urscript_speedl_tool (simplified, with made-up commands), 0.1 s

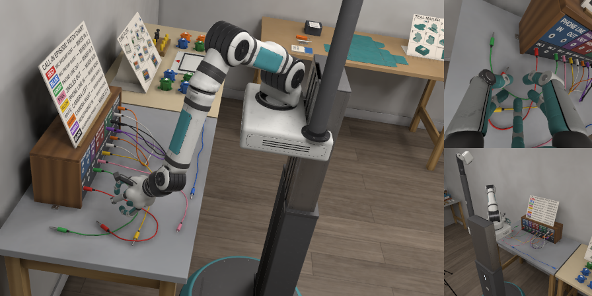R -180 1027 1204, -59 70 40, 71 21 67, 39, tips 0 -28 146, 26 -8 146, 16 22 146, -16 22 146, -26 -8 147. Camera 1169, 7 55 83, 99 -13 0

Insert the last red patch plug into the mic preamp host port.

speedl(in_tool([-0.158, -0.012, 0.046, -0.09, 0.04, 0.12]), a=5)
rq_move(193)
set_thumb([0.000, 0.000, 0.000])
set_index([0.000, 0.000, 0.000])
set_middle([0.000, 0.000, 0.000])
set_ring([0.000, 0.000, 0.000])
set_little([0.000, 0.000, 0.000])
